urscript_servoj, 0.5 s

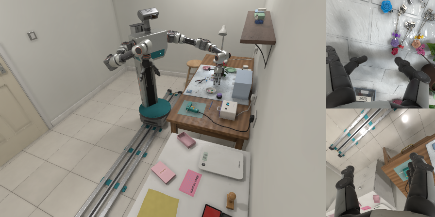R joints 90 47 -64 81 -94 115 123, 577 -324 286, 0 0 -100, 0 100 0, 126, tips 0 -75 145, 23 74 147, 0 74 147, -23 74 147. L joints 70 44 -70 60 -105 88 143, 657 386 26, 0 0 -100, -63 78 0, 63, tips 0 43 142, 23 -101 130, 0 -38 141, -23 -101 130. Torso joints 605. Base. Camera 1658 -897 892, -68 42 -61, 57 82 -7
servoj([1.5708, 0.8247, -1.1254, 1.4167, -1.6442, 2.0105, 2.1460]) # right
rq_move(0) # right
set_thumb([0.000, -0.075, 0.145]) # right
set_index([0.023, 0.074, 0.147]) # right
set_middle([0.000, 0.074, 0.147]) # right
set_ring([-0.023, 0.074, 0.147]) # right
servoj([1.2217, 0.7697, -1.2193, 1.0521, -1.8342, 1.5345, 2.4966]) # left
rq_move(127) # left
set_thumb([0.000, 0.043, 0.142]) # left
set_index([0.023, -0.101, 0.130]) # left
set_middle([0.000, -0.038, 0.141]) # left
set_ring([-0.023, -0.101, 0.130]) # left
set_torso([0.605])
set_base([0.000, 0.000, 0.0000])

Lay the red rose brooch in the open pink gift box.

servoj([1.2126, 0.8285, -1.2278, 1.1027, -1.8155, 1.5251, 2.1871]) # left
rq_move(183) # left
set_thumb([0.000, 0.029, 0.128]) # left
set_index([0.023, -0.102, 0.130]) # left
set_middle([0.000, -0.024, 0.130]) # left
set_ring([-0.023, -0.102, 0.130]) # left
set_base([0.000, 0.000, 0.0004])
